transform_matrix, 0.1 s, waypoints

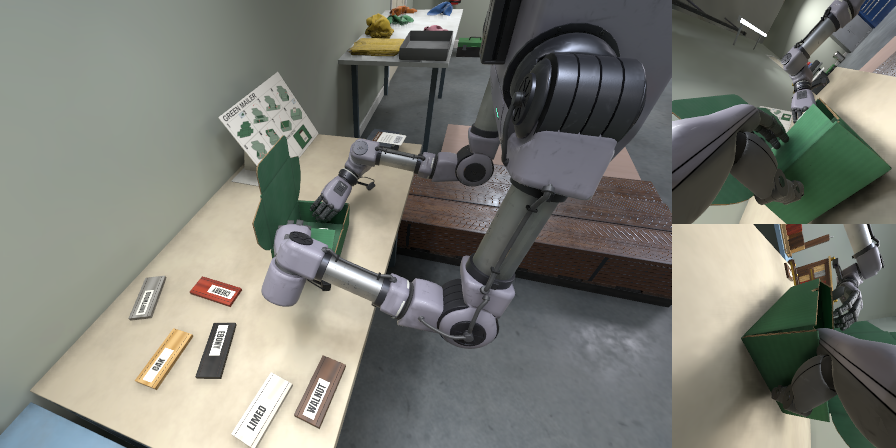R 484 -75 21, 63 17 -76, -7 98 16, 3, tips 16 34 124, 21 52 124, 5 53 125, -11 54 121, -30 55 109. L 469 138 113, 31 -45 -84, -6 87 -49, 58, tips 15 -11 124, 24 -84 125, 5 -83 126, -14 -83 122, -36 -84 110. Base. Camera 199 642 714, 23 -69 -68, -97 -25 -7
right matrix: -0.776 -0.068 0.627 0.484 0.049 0.985 0.168 -0.075 -0.629 0.161 -0.761 0.021; gripper: 0.003; thumb: 0.016 0.034 0.124; index: 0.021 0.052 0.124; middle: 0.005 0.053 0.125; ring: -0.011 0.054 0.121; little: -0.030 0.055 0.109
left matrix: -0.951 -0.056 0.305 0.469 -0.196 0.870 -0.452 0.138 -0.241 -0.489 -0.838 0.113; gripper: 0.058; thumb: 0.015 -0.011 0.124; index: 0.024 -0.084 0.125; middle: 0.005 -0.083 0.126; ring: -0.014 -0.083 0.122; little: -0.036 -0.084 0.110
base: 0.000 0.000 0.000

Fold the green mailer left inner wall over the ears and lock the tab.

right matrix: -0.763 -0.081 0.642 0.483 0.036 0.985 0.168 -0.076 -0.646 0.152 -0.748 0.019; gripper: 0.001; thumb: 0.020 0.070 0.106; index: 0.020 0.036 0.116; middle: 0.005 0.044 0.120; ring: -0.011 0.050 0.119; little: -0.030 0.053 0.109
left matrix: -0.952 -0.080 0.294 0.468 -0.210 0.871 -0.444 0.141 -0.221 -0.484 -0.847 0.086; gripper: 0.057; index: 0.023 -0.083 0.125; middle: 0.005 -0.084 0.126; ring: -0.014 -0.082 0.122
base: -0.001 0.000 0.000
